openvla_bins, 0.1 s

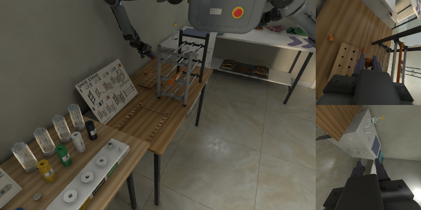R 672 -598 1398, -40 -9 91, -25 -95 -20, 40. L -43 -389 1508, 58 30 76, 82 -17 -55, 23. Base. Camera 862, 0 -78 -62

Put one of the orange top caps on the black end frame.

128 128 128 128 128 128 108 142 113 125 141 140 126 0 128 128 128
